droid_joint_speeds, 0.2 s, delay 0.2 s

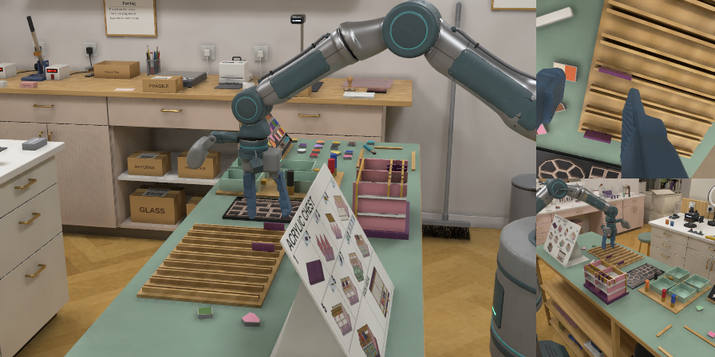R joints 2 50 73 0 57 82, 704 -19 970, -1 -1 -100, 99 12 -1, 63. Torso joints 235. Base. Camera 203 1395 1522, 30 -91 -30, -95 -31 -1

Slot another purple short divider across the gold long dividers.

[-0.01, 0.11, 0.00, 0.00, -0.10, 0.01, 0.30, 0.000, 0.000, 0.000, 0.00]
